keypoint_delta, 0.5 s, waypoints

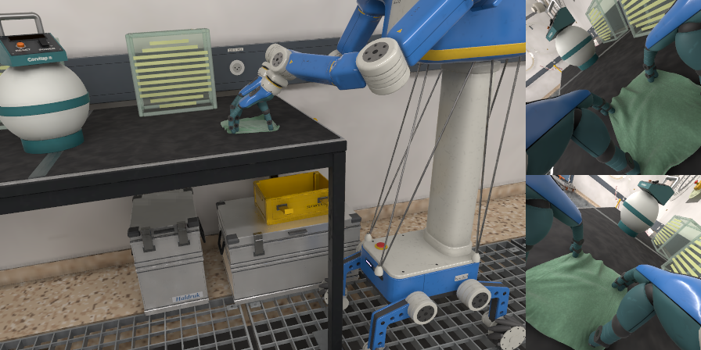R -58 328 1345, -1 99 -13, -100 -2 -9, 90, tips 15 -4 124, 22 98 126, 5 103 125. L -51 328 1214, -2 99 14, 100 2 3, 96, tips 15 9 124, 21 -97 126, 4 -106 124. Base. Camera 1172, -2 37 93, 100 6 0

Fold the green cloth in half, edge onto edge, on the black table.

R506502501508500501496501500t500488498i500508499m499508500 L507502501505499500496500500t499505498i500491498m500499501 B500500500
